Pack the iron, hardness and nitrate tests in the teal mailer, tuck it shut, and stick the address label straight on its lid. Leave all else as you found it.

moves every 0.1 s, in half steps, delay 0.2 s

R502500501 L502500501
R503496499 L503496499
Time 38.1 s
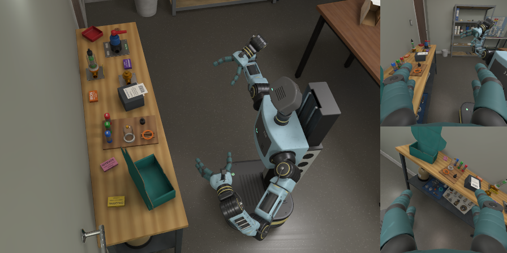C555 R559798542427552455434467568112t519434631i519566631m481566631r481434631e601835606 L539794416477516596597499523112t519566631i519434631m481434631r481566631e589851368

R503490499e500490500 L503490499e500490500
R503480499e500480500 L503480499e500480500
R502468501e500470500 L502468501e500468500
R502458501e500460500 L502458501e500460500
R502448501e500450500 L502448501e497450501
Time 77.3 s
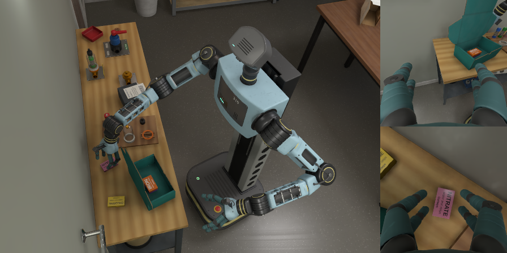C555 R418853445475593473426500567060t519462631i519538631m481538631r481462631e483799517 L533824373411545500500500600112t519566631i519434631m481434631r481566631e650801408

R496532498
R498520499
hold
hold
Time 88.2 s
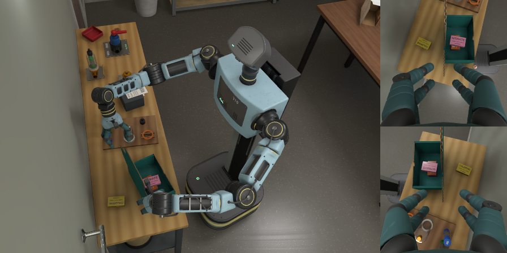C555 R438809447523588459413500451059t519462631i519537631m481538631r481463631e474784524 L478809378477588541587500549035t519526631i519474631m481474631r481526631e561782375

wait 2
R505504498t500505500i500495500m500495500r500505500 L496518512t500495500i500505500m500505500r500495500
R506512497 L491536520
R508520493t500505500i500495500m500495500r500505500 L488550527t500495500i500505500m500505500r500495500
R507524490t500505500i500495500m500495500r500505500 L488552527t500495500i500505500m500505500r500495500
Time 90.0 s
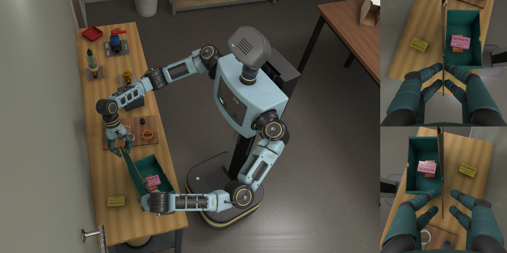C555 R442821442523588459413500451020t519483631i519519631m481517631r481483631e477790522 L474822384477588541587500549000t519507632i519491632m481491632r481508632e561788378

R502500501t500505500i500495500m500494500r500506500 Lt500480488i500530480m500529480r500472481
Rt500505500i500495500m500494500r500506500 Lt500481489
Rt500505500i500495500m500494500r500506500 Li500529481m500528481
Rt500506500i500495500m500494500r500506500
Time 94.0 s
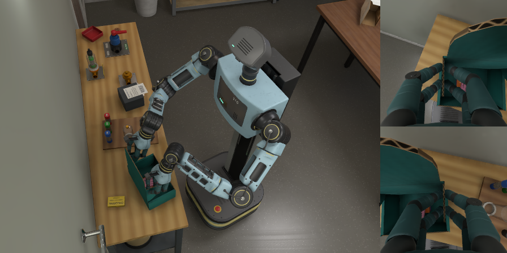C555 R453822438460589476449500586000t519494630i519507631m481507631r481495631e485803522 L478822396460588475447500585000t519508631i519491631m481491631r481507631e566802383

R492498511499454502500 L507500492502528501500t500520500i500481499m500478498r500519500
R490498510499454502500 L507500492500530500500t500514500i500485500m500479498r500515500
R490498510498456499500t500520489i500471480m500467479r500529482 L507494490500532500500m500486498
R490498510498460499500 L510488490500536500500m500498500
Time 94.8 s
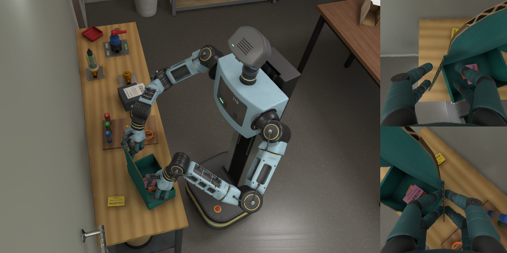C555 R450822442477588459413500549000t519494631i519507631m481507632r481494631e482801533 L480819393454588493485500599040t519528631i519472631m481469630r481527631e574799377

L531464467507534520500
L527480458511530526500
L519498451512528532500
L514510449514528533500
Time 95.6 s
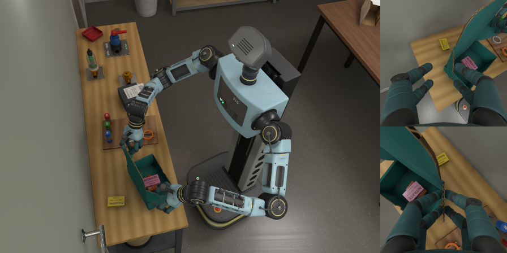C555 R450822442480588458410500543000t519494631i519507631m481507632r481494631e482801533 L486814380434571524526492596040t519528631i519472631m481472631r481528631e596799371

L490530481511528533500
L486530488511526533500
L485528494511526533500
L483528498511526533500
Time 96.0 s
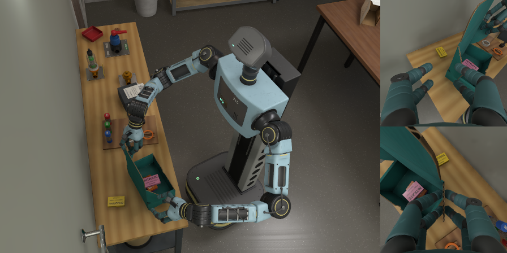C555 R450822442480588458410500543000t519494631i519507631m481507632r481494631e482801533 L485818376427555541543491590040t519528631i519472631m481472631r481528631e597804375

L483528502511528533500
L482526504511528533500
L482522504510526533500
L484518505508522527500
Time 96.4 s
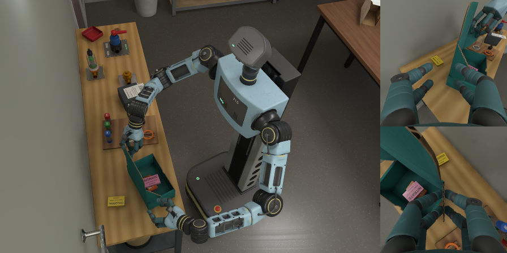C555 R450822442480588458410500543000t519494631i519507631m481507632r481494631e482801533 L481824375426533559561495579040t519528631i519472631m481472631r481528631e589809380

L490510506506514519500
L495504504
R504498502
hold
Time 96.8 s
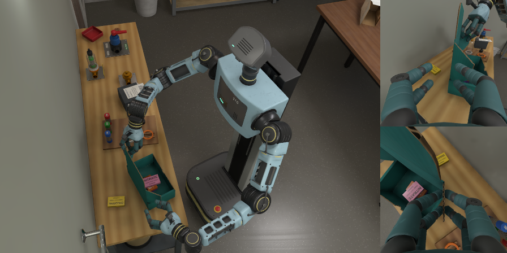C555 R449822442480588458410500543000t519494631i519507631m481507632r481494631e482801533 L479826376429520568569500572040t519528631i519472631m481472631r481528631e581810383

hold
R502498501500504500500 L505498512498496499500
R504498500500510500500 L506498523
R508498498500522500500 L508498532
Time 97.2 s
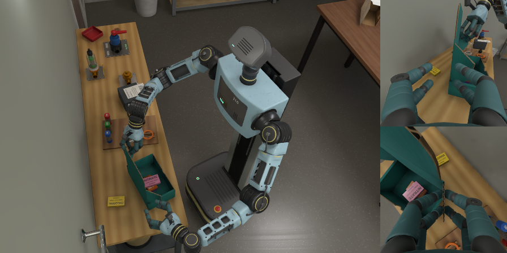C555 R450822442480588458410500543000t519494631i519507631m481507632r481494631e482801533 L479826376429521568569500572040t519528631i519472631m481472631r481528631e581810383

R513498498500532500500 L507498533500502500500
R514500496498538499500 L503500531502508501500
R513500493499542502500e505504478 L500498530502514501500
R512498491499542502500 L497498530500520500500
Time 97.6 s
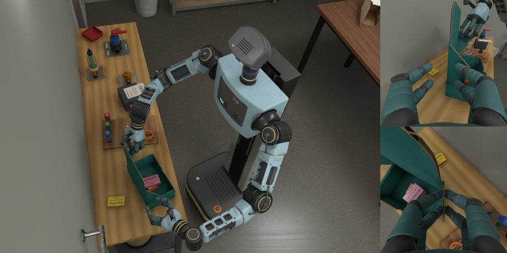C555 R451822441474589461417500555000t519494631i519507631m481507632r481494631e483802531 L480826381429521567568500573040t519528631i519472631m481472631r481528631e584812384

R512498491500542500500t500519489i500471479m500468478r500530480 L493498530500522500500
R513498493500542500500 L491498529500524500500t500501500
R511498492500542500500 L488498530500524500500
R512498491500542500500 L487498529500522500500
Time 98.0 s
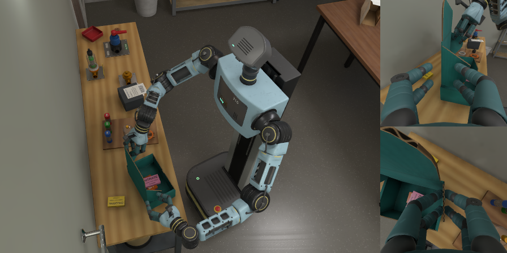C555 R452822440465588469433500575000t519494631i519507630m481507632r481494631e484803526 L479826386437521575576500565039t519527631i519472631m481472631r481528631e579810384

R510498490500542500500 L485498528498520499500
R510498490500542500500 L483498527498516499500
R508498489500540500500 L483498527
R507498492500528500500 L482498525t500501501
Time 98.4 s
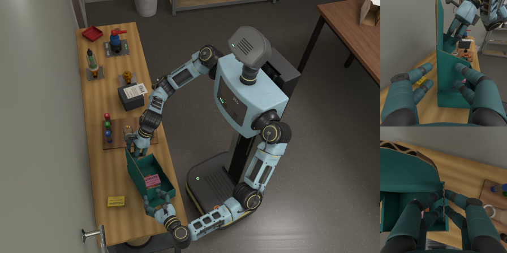C555 R454822438458588479455500589000t519494631i519507630m481507632r481494631e486804518 L477826391448521583584500554040t518528631i519472631m481472631r481528631e570807385

L484498521
L490498515
L495498509500500500500t500501500
hold
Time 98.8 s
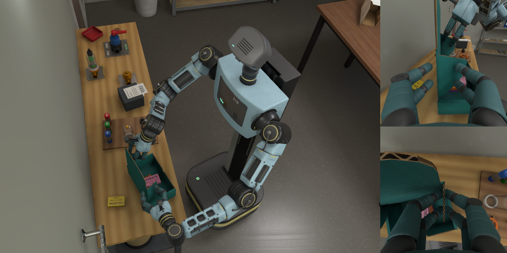C555 R454822437455588486470500595000t519494630i519507630m481507632r481494631e487803514 L474826395450521584586500551040t518528632i519472631m481472631r481528631e568806386

hold
hold
L497498510i500505500m500505500r500495500
L491498516t500499500
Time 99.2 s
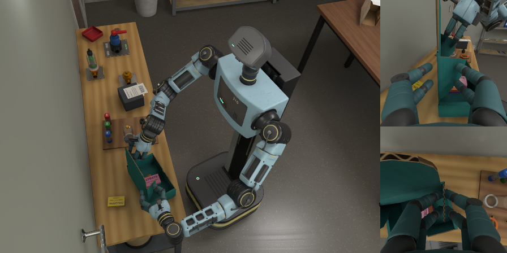C555 R454822437456588486469500595000t519494630i519507630m481507632r481494631e487803514 L473826395450521584586500551041t518529631i519472631m481472631r481528631e567806386

L488498518i500505500
L486498517i500505500m500505500r500496500
L488498514t500501500i500505500r500496500
L489498512i500505500m500504500r500496500
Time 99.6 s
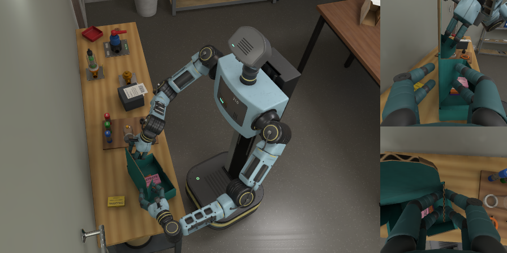C555 R454822437456588486469500595000t519494630i519507630m481507632r481494631e487803514 L471826397450521584586500551033t518527631i519478631m481477631r481522631e566806387

L490498510i500505500m500504500r500496500
L491498509i500505500m500504500r500501500
L493498505i500505500m500504500
Rt500518490i500470479 L494498503i500505500m500504500
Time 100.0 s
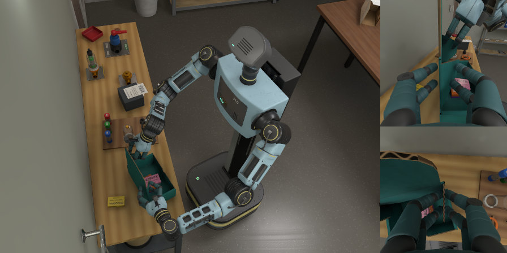C555 R454822437456588486469500595000t519494630i519507630m481507632r481494631e487803514 L470826398450521584586500551029t518528631i519483631m481481631r481519631e564806388

Li500505500m500504500
R504500502499500502500 L500500504499500502500i500505500m500504500
R508502507496500507500 L505500507496500507500i500505500m500504500
R513506509492500514500e499512527 L510500510491500516500i500505500m500504500
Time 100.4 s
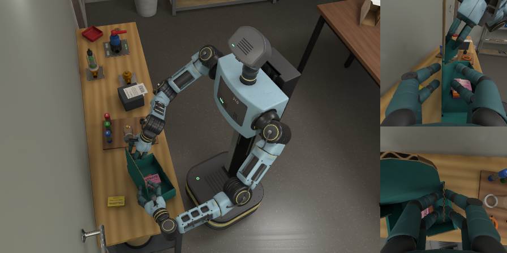C555 R454822437455588486469500595000t519494630i519507630m481507632r481494631e487803514 L469826398450521584586500551023t518528631i519489631m481486631r481521630e563805388

R520512513485500524500 L517500514485500524500i500501500m500504500r500501501
R527516517481498531500 L521502516482500529500t500496499i500506497m500505498r500495499
R531520519479498534500e524540556 L525504518479500534500t500487497i500518491m500515493r500483495
R532524520477500538500e536548556 L526506519477500538500t500480494i500528483m500525485r500472488
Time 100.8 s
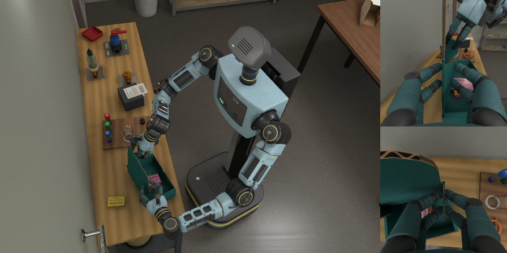C555 R458824439443579479469503595000t519494630i519507630m481507632r481494631e488807521 L471827400447521583585517550019t518526631i519491631m481491630r481521630e568809389

R530528521475500539500e547552557 L529508518476500540500t500482493i500527482m500525484r500472486e547528505
R528530520475500539500e553550558 L528512515477500538500t500489496i500522485m500519488r500475487
R525530518477500535500e554546552 L526512514478500536500t500490496
R519528515481500531500e554538543 L523512512480500532500
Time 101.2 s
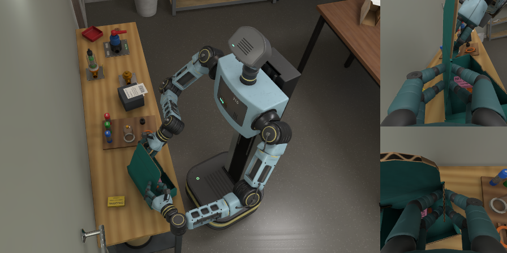C555 R462828441429563469467509594000t519494631i519507630m481507632r481494631e495815531 L475828403443519580579539547002t518517628i519498628m481498627r481515629e577814390

R515520510485500524500e545530531 L516510509485500524500
R510514507491500518500e534520521 L512508504491500516500m500519488
R506508506 L508506502495500509500
hold
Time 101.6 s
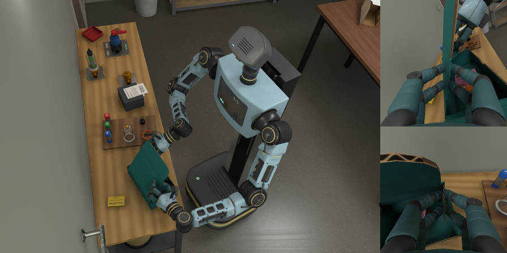C555 R465831443420548464465512593000t519494631i519507630m481507632r481494631e503821537 L478829404440518578572556542002t518517628i519498628m481498627r481515629e581817391

hold
R502500501
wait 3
R500500500
hold
hold
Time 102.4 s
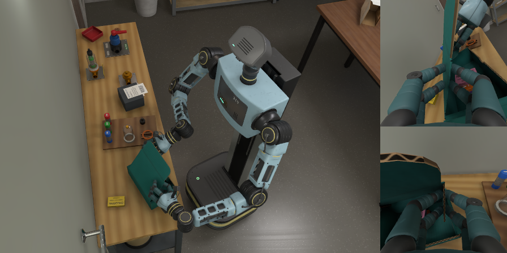C555 R465832443419546463465512593000t519494631i519507630m481507632r481494631e504822538 L478830405440517578570558542002t518517628i519498628m481497627r481515629e582817392

R501498503t500509496i500484491m500482491r500516492
R504494509t501500500i500501500m500499500r500499500e514508503
R522484519500502500500t500498500i500502500m500502500r500498500e519510510
R541472529t500497500i500504500m500504500r500496500e519508515
R551466532504496502500t500491499i500511500m500510498r500489499e509502516
R547468530509490500500t500478499i500521501m500521497r500478500e501498519
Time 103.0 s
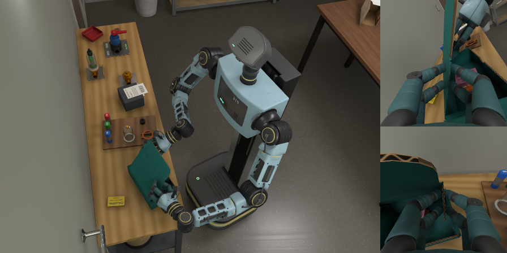C555 R467830445419546464465512593002t519490632i519508630m481511633r481492632e507823539 L478830404440517578570557542002t518517628i519498628m481498627r481515629e582817392

R533474523517482502500t500481499i500517500m500522496r500481499e488492518
R522476519526474503500t500489500m500514499
R509474516531468505500t500498500i500505500m500503500
R505470516532466504500m500497501r500498500
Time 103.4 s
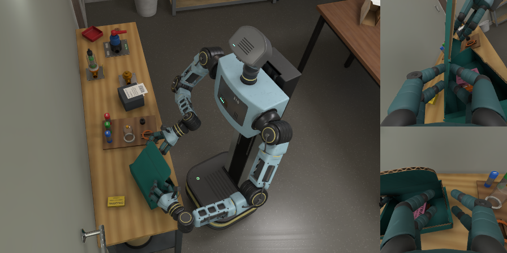C555 R475825450422549460456504590040t519470631i519527631m481532630r481473631e506822543 L479830405440517578571557542002t518517628i519498628m481497627r481515629e582817392

R501464514531466505500
R498460512531466505500
R496456512531466505500
R493452510531466505500e454462498
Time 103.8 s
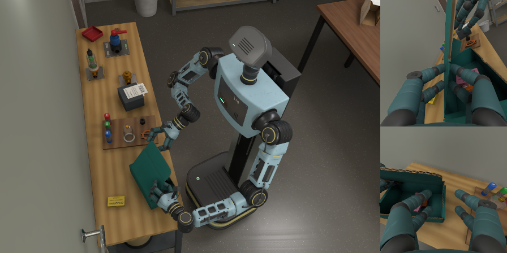C555 R476820452429554455441488580042t519471631i519528631m481530631r481471631e499817546 L479830405440517578571557542002t518517628i519498628m481497627r481515629e582817392

R491450509531466505500
R490448506531466505500
R490446501531466505500
R491444495531466505500
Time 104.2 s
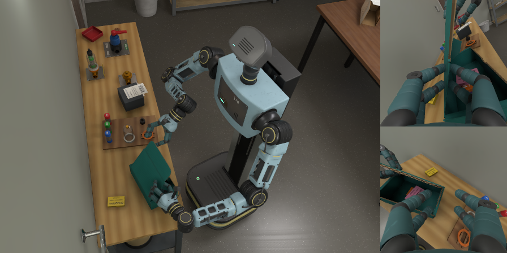C555 R475812453437561453427472562042t519471631i519529631m481529631r481470631e492811545 L479830405440517578571557542002t518517628i519498628m481497627r481515629e582817391

R491444491531466505500
R491444486531468505500
R494446478531468505500
R497448471531466505500e463448442
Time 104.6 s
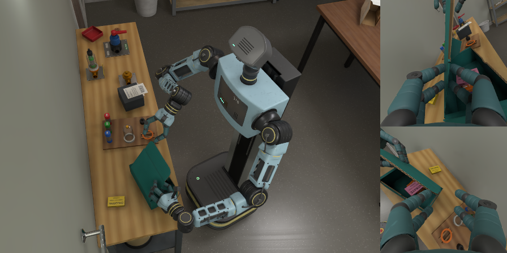C555 R473801452445570453416458535042t519471631i519529631m481529631r481471631e485804539 L478830405440517578571557542002t518517628i519498628m481497627r481515629e582817391

R500452462530466507500e460432444
R501460455532466508500e458416448
R502470446532468508500e463408446
R503480436532468508500e470408445
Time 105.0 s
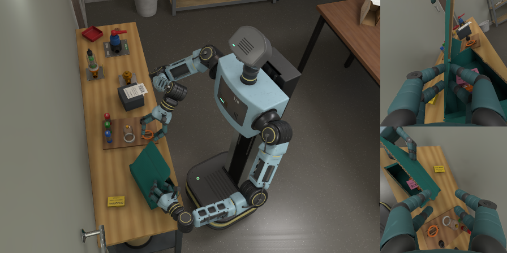C555 R472793446452576457414450509042t519471631i519529631m481529631r481471631e477793529 L478830405440517578571557542002t518517628i519498628m481497627r481515629e582817391

R503494427532468508500e483418439
R505508419532470508500e499438427
R504524413532470508500
R503536411532470508500
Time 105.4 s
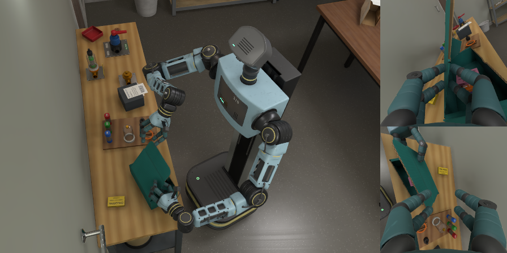C555 R473791435455582464416448485042t519471631i519529631m481529631r481471631e474778518 L478830405440517578571557542002t518517628i519498628m481497627r481515629e582817392

R500540420527472508500
R500536436521478507500
R500524462513486505500
hold
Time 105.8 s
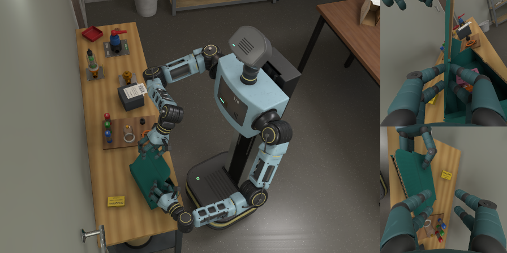C555 R472797421457586473423450461042t519471631i519529631m481529631r481471631e477774504 L478830404440517578571557542002t518517628i519498628m481497627r481515629e582817392

R500504496
hold
hold
R516506509
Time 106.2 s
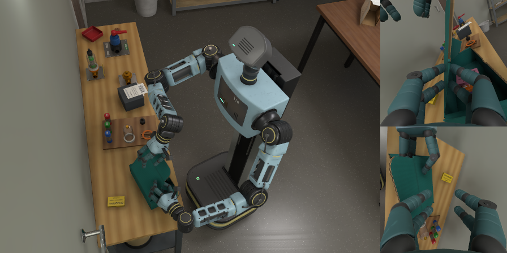C555 R472799417457587475426450455042t519471631i519529631m481529631r481471631e478773502 L478830405440517578571557542002t518517628i519498628m481497627r481515629e582817392

R530512516
R540518522497500501500
R540520522495500504500 L500502500502500496500
R536520522495500509500 L498502499504500493500
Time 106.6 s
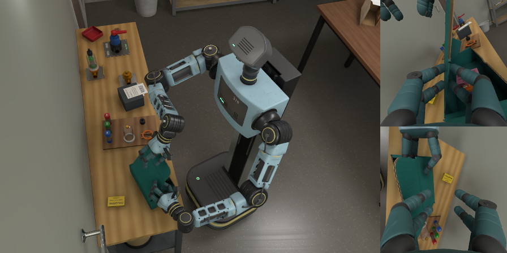C555 R475800418457587475426450456042t519471631i519529631m481529631r481471631e478775503 L478830405440517578571557542002t518517628i519498628m481497627r481515629e582817392

R532522522493502512500 L498502499506500489500
R530526521491502518500 L498502499507498488500
R528528520486500522500e496514516 L500502500507498488500
R525532518485500524500e497514514 L498500499i500518487m500520486
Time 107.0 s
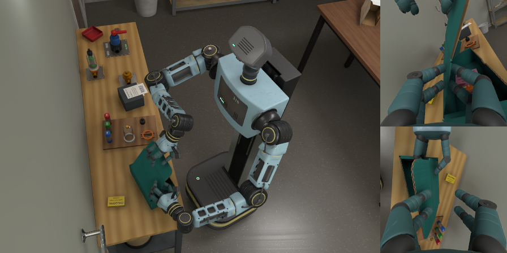C555 R482804422452583472429444458041t519472631i519529631m481529631r481472631e478779505 L478830405441517579573553543002t518518628i519500627m481497627r481514629e581817391

R520534513486500522500e498514512
R513526509t500498501
R506514506496500507500 Li500517489
Rr500497501
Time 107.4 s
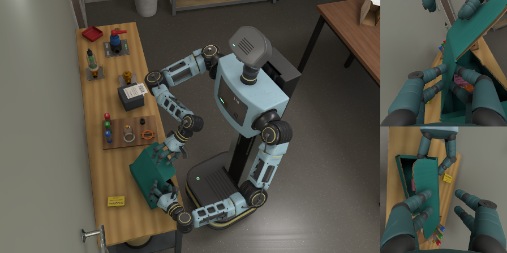C555 R486809424441573465437432463040t519472631i519529631m481529631r481472631e478781507 L478830405442518579575550544002t518519628i519501627m481496628r481514629e581817391

Rt500496501
Rr500496501
Rr500496501
Rt500495500r500495500
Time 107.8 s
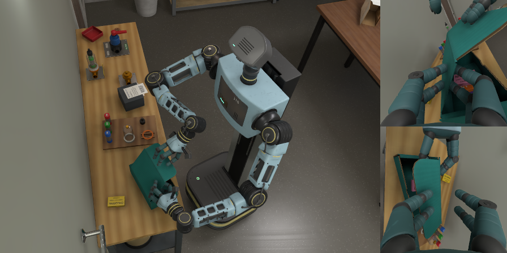C555 R486809424440572465438430464040t519473631i519529631m481529631r481473631e478781507 L479830405442518579575550544002t518519628i519501627m481496628r481514629e581817391

R500504500499500502500
R499514502497500505500
R501524503495500509500 L498500499500498500500
R501532503495500509500r500496501 L498500499499498502500
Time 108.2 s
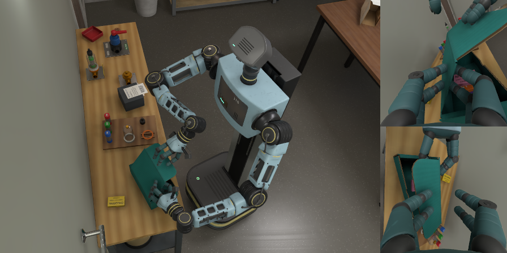C555 R486810424439571464439430464041t519472631i519529631m481529631r481472631e478781507 L479830405442518579575550544002t518520628i519501627m481496628r481514629e581817391

R497534501 L497500501498500504500
R491536495500500500500
R486534492503500495500t499496501 L498500499499500502500
R481530490507500488500 L500500500499498502500
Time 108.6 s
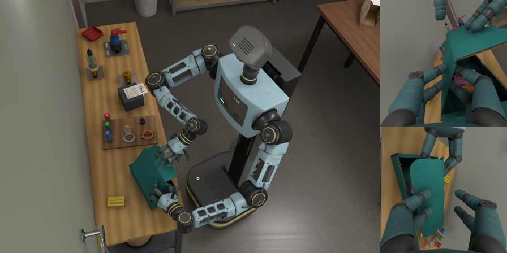C555 R486814424437568463442426466042t519471631i519529631m481529631r481471631e478784508 L479830405441518579574552543002t518519628i519501628m481497627r481514629e581817391

R479526489511500483500t500497501 L499500502499498502500
R479522489513500480500t500498501
R478518490514500478500
R483510493515500476500t500499500
